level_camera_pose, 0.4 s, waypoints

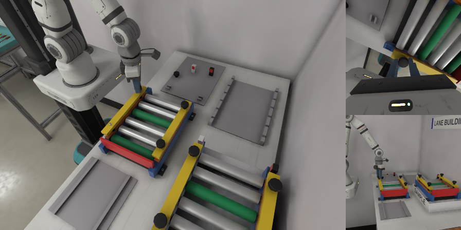R -154 524 573, 0 100 0, 10 0 -99, 28. Base. Camera 1501, -2 78 63, 100 3 0
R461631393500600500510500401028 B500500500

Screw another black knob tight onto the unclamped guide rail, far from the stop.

R461631393500600500477500403043
